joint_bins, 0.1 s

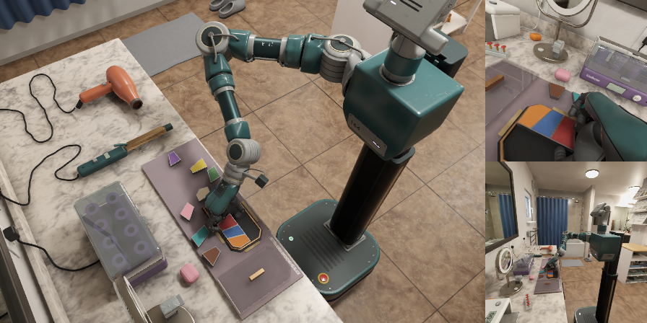R joints 86 52 -113 123 -151 49 -77, 490 -64 22, 2 32 -95, 100 2 2, 35, tips 15 13 111, 15 81 112, 6 44 74, -10 40 65, -22 39 58. Torso joints 722. Base. Camera 743 355 1047, -33 -46 -82, -82 57 1

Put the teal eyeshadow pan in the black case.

132 128 129 127 135 128 124 92 128 128 128 128 128 128 128 128 128 128 128 128 128 128 128 128 128 128 128
